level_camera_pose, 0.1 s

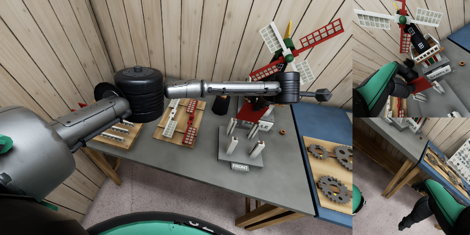R 461 658 -105, -1 100 1, 29 -1 96, 96, tips 15 -12 123, 21 106 124, 4 106 125, -13 107 122, -28 104 102. L 292 413 403, 3 99 10, -17 11 -98, 1, tips 14 -39 124, 24 -54 125, 6 -56 125, -10 -43 56, -22 -42 51. Base. Head 17 49. Camera 1454, 0 76 65, 100 0 0
R615664224499600501529499596096t500500500i500500500m500500500r500500500l500500500 L573603351503599510483511402001t500500500i500500500m500500500r500500500l500500500 B500500500 E500500

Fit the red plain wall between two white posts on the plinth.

L573603349503599517484517403000t506481492i497511495m499508496l501501501 E499499
